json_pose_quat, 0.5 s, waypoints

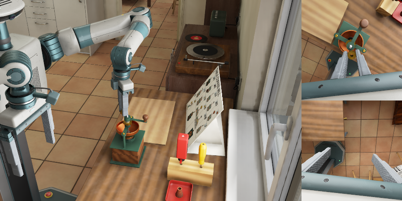R 448 -357 461, 0 0 -100, 0 -100 0, 128. L 449 185 259, 0 0 -100, 73 -68 0, 25. Base. Camera 987 -892 1080, -30 79 -54, 93 36 1
{"right": {"position": [0.448, -0.357, 0.461], "rotation": [0.001, -1.000, 0.000, 0.001], "gripper": 0.128}, "left": {"position": [0.449, 0.185, 0.259], "rotation": [0.000, -0.917, -0.400, 0.000], "gripper": 0.025}, "base": [0.000, 0.000, 0.000]}

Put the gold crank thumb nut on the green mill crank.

{"left": {"position": [0.460, 0.200, 0.254], "gripper": 0.012}}
